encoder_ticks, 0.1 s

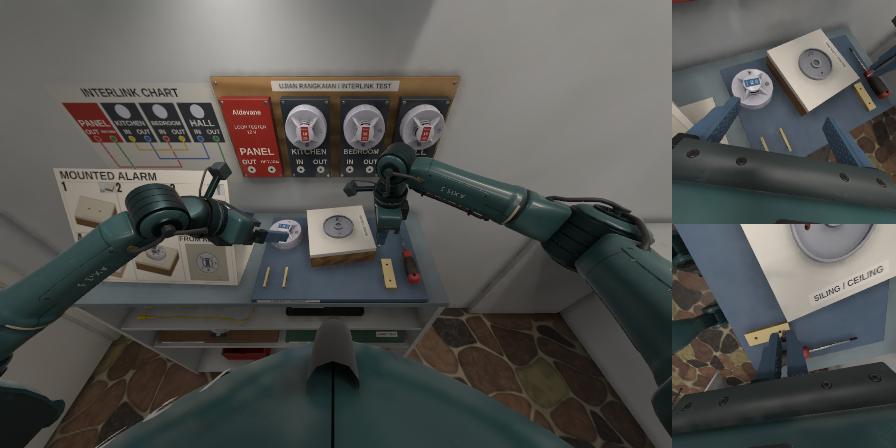R joints 71 29 -75 91 -106 96 -26, 485 -117 926, 0 0 -100, 100 -8 0, 8. L joints 34 52 -36 129 -127 69 20, 463 155 994, 56 -42 -71, -59 -81 2, 105. Torso joints 420. Base. Head -1 45. Camera 110 -1 1350, 71 -1 -71, -1 -100 0
2858,2381,1194,3089,839,3139,1748,8,2431,2644,1640,3510,603,2832,2281,105,420,0,0,2048,2042,2560

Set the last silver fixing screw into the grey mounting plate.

2882,2281,1187,2977,834,3139,1738,5,2431,2644,1640,3511,603,2832,2281,105,420,0,0,2048,2042,2560
